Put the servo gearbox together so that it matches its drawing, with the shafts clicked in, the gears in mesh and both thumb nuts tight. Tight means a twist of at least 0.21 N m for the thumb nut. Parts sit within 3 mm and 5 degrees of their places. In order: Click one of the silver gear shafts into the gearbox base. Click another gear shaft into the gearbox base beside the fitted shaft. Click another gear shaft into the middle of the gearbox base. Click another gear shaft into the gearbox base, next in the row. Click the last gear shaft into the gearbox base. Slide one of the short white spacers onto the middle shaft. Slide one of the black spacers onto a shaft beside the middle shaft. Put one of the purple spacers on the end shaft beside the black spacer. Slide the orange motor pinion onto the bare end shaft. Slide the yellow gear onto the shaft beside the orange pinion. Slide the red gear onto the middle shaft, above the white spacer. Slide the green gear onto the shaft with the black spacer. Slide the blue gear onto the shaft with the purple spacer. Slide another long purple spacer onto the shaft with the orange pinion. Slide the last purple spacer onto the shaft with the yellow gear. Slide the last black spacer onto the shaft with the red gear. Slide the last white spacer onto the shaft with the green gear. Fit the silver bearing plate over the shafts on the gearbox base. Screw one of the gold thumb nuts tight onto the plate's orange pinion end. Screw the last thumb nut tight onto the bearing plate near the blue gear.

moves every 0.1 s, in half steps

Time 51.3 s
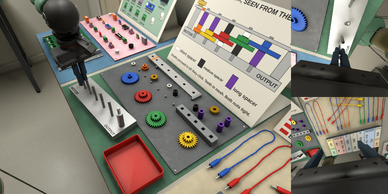C545 R555555271500600500550500413110e498540166 L442610385500600500423500436007e363545482

L498514501
hold
hold
hold
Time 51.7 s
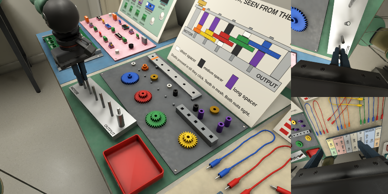C545 R555555271500600500550500413110e498540167 L442610385500600500423500436007e363544482

L498504501
L498496501
hold
L497494499
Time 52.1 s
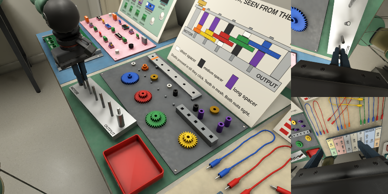C545 R555555272500600500550500413110e498540167 L442610385499600500423500436007e363544482

hold
hold
L497498499
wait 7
L498498501500500500517
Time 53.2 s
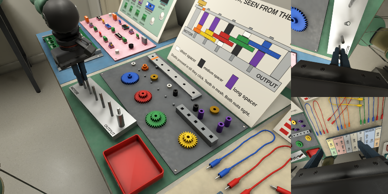C545 R555555271500600500550500413110e498540166 L442610385500600501423500436007e363544482

hold
hold
hold
hold
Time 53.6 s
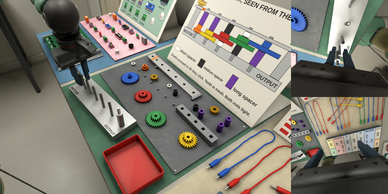C545 R555555271500600500550500413110e498540166 L442610385500600501423500436024e363544482

L496476500
L496442500
L503434505
L513450513499502498504
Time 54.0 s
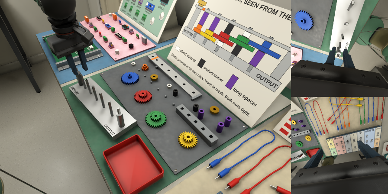C545 R555555271500600500550500413110e498540166 L443599385500600501423500436024e362541481

L529476529500504500500e502496499
L546498547500506500500
L557512557500506500500
L562524561500508500500
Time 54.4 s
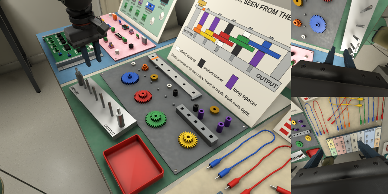C545 R555555271500600500550500413110e498540166 L454600396499600500420500440028e362543482

L563532560500510500500e523526503
L562534558502508499500e524524502
L563532560501508497500e526526501
L562532561501508497500e526526501
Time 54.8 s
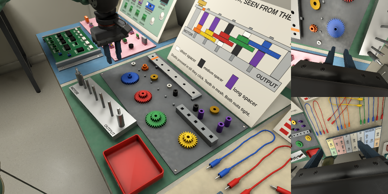C545 R555555271500600500550500413110e498540166 L469607409499600500416499445028e365548482

L559532560502508499500e530522499
L560532558502508499500e534526498
L549526548501506497500e530520496
L533518532501504497500
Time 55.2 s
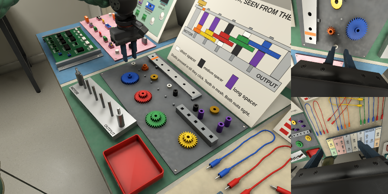C545 R555555272500600500550500414110e498540166 L480614419499600500414500449028e370552482

L517508518
L504500507
hold
L498498501500500500500
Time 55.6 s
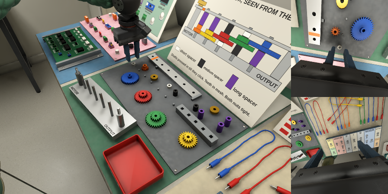C545 R555555271500600500550500413110e498540166 L482615421500600500413500450028e371553482

hold
hold
hold
hold
L497512499
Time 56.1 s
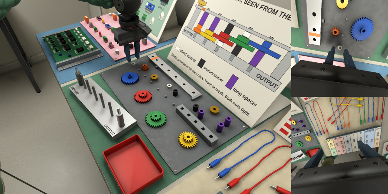C545 R555555271500600500550500413110e498540166 L482615421500600500413500450028e371553482

L497526499
L496532500
L497526502
L497514499
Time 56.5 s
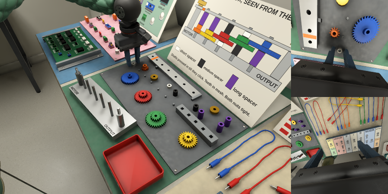C545 R555555271500600500550500413110e498540166 L482621421500600500413500450028e372556482

L497502499
hold
L498498501500500500473
hold
